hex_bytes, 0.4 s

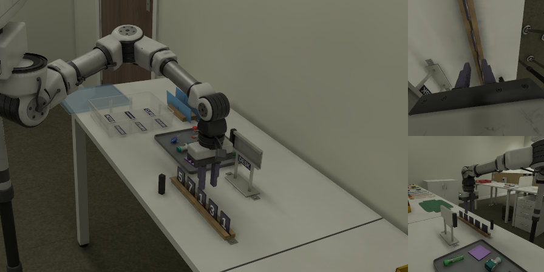R 61 755 1230, 0 100 1, -87 1 -49, 26. Camera 846, 3 45 89, 100 -7 0

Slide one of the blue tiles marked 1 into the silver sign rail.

80781384F800800800C43
